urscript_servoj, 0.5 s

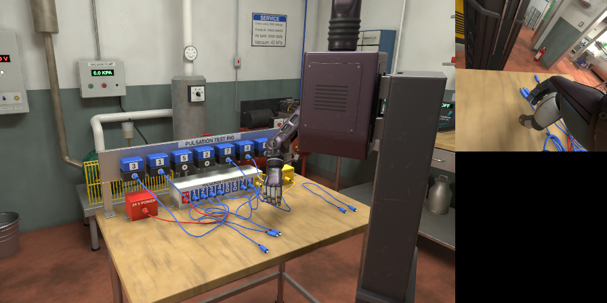R joints 66 68 -119 100 -57 43 81, 274 -253 909, -13 -2 -99, -22 97 1, 29, tips 13 19 104, 18 60 106, 3 60 105, -11 60 102, -23 61 92. Torso joints 839. Base. Camera -117 777 1414, 49 -83 -28, -86 -51 0
servoj([1.1563, 1.1916, -2.0684, 1.7453, -1.0021, 0.7499, 1.4192])
rq_move(164)
set_thumb([0.013, 0.019, 0.104])
set_index([0.018, 0.060, 0.106])
set_middle([0.003, 0.060, 0.105])
set_ring([-0.011, 0.060, 0.102])
set_little([-0.023, 0.061, 0.092])
set_torso([0.839])
set_base([0.000, 0.000, 0.0000])

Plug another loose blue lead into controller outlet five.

servoj([0.8821, 1.2078, -1.9973, 1.8277, -0.7732, 0.3137, 1.4504])
set_thumb([0.013, 0.018, 0.104])
set_middle([0.002, 0.060, 0.105])
